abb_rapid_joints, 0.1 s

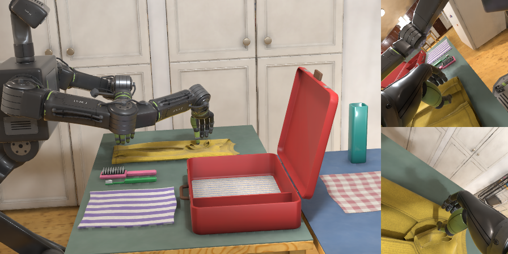R joints 76 7 -70 49 100 -64 -50, 591 54 38, -1 11 -99, 14 98 11, 36, tips 15 21 124, 21 72 125, 4 73 125, -13 72 122, -28 75 109. L joints 60 40 -67 128 80 -57 -8, 317 -14 67, 0 -22 -97, -3 97 -22, 36, tips 15 -21 124, 21 -72 125, 4 -72 125, -12 -73 121, -28 -75 109. Torso joints 280. Base. Camera 514 -2010 672, 2 96 -28, 100 -4 -5
T_ROB_R: MoveAbsJ [76.2,7.1,-70.2,48.5,100.3,-64.3,-50.0], vmax, fine, tool0;
T_ROB_R: g_MoveTo 36.1;
T_ROB_R: Set_thumb [15.0,21.3,124.1];
T_ROB_R: Set_index [21.1,72.1,125.1];
T_ROB_R: Set_middle [4.0,72.8,124.9];
T_ROB_R: Set_ring [-12.6,72.5,121.7];
T_ROB_R: Set_little [-27.8,75.0,109.4];
T_ROB_L: MoveAbsJ [60.2,39.6,-66.5,128.3,79.9,-56.8,-7.6], vmax, fine, tool0;
T_ROB_L: g_MoveTo 36.2;
T_ROB_L: Set_thumb [14.9,-21.1,124.2];
T_ROB_L: Set_index [21.1,-72.3,125.2];
T_ROB_L: Set_middle [4.1,-72.3,125.0];
T_ROB_L: Set_ring [-12.4,-72.9,121.2];
T_ROB_L: Set_little [-28.0,-74.9,108.9];
Set_torso [280.0];
Set_base [0.0,0.0,0.0];

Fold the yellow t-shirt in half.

T_ROB_R: MoveAbsJ [76.5,7.6,-72.6,51.3,101.1,-60.8,-45.9], vmax, fine, tool0;
T_ROB_R: g_MoveTo 36.0;
T_ROB_R: Set_thumb [15.0,20.6,124.0];
T_ROB_R: Set_middle [3.9,73.4,124.9];
T_ROB_R: Set_ring [-13.4,71.7,122.1];
T_ROB_R: Set_little [-27.8,74.5,109.4];
T_ROB_L: MoveAbsJ [62.7,39.4,-66.2,128.5,80.8,-59.8,-5.6], vmax, fine, tool0;
T_ROB_L: g_MoveTo 36.5;
T_ROB_L: Set_thumb [14.8,-20.5,124.0];
T_ROB_L: Set_index [21.0,-73.0,125.1];
T_ROB_L: Set_middle [4.1,-72.1,125.0];
T_ROB_L: Set_little [-27.9,-74.9,108.9];
Set_base [-0.1,0.1,0.0];
